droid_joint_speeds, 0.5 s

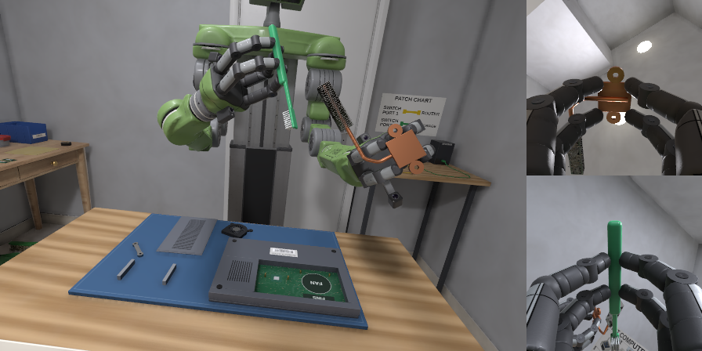R joints 1 -14 88 35 130 -60 -2, 639 -32 472, 50 70 50, 67 -68 29, 6, tips 18 -10 146, 18 12 146, -18 11 146, -18 -11 145. L joints -2 -10 82 27 141 -17 106, 762 132 363, 92 -20 33, 0 85 53, 19, tips 18 17 146, 18 -18 146, -18 -19 146, -18 19 146. Torso joints 687. Base. Camera 1090 -68 426, -95 7 -31, 5 100 7

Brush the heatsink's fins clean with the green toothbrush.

[0.04, -0.08, -0.01, 0.15, -0.03, -1.08, 0.75, 1.00, 0.000, 0.000, 0.000, 0.000, 0.000, -0.003, 0.000, 0.000, 0.000, 0.000, 0.000, 0.000, 0.14, 0.40, -0.32, -0.21, -0.26, -1.27, 0.26, 0.96, 0.000, 0.000, 0.000, 0.000, 0.000, 0.000, 0.000, 0.000, 0.000, 0.000, 0.000, 0.000, -0.003, 0.000, 0.000, 0.000]
